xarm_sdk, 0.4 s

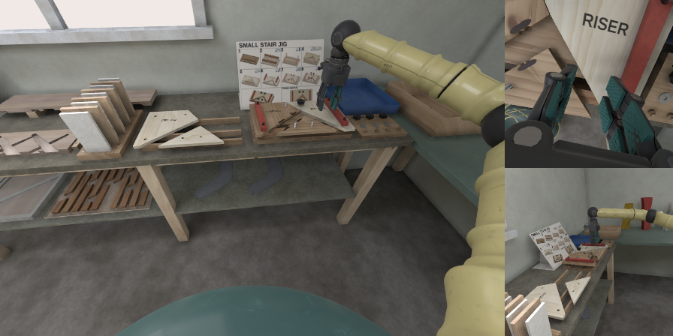R 870 -333 108, 0 -1 -100, 0 -100 1, 42. Base. Head -2 45. Camera 132 -4 494, 71 -3 -71, -4 -100 0
arm.set_servo_cartesian([870.4, -333.2, 107.7, 179.7, 0.0, -0.2])
arm.set_gripper_position(318)
base.move(0.0, 0.0, 0.0)
head.move(-2.3, 44.9)

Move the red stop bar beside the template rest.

arm.set_servo_cartesian([877.1, -228.6, 108.1, 179.9, 0.0, 1.5])
arm.set_gripper_position(332)
